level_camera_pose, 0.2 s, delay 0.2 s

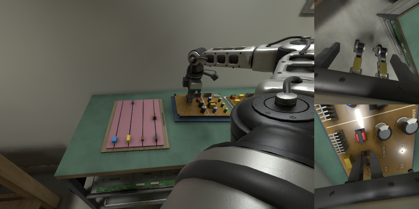R 160 407 533, 0 100 0, 0 0 -100, 15. L -340 253 51, 0 100 0, 64 0 77, 110. Base. Head -50 40. Camera 1274, 0 64 77, 100 0 0
R540602383500600500500500400015 L415563263500600500564500577110 B500500500 E500500

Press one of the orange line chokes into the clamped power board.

R540601383500600500500500400025 L415563262500600500564500577110
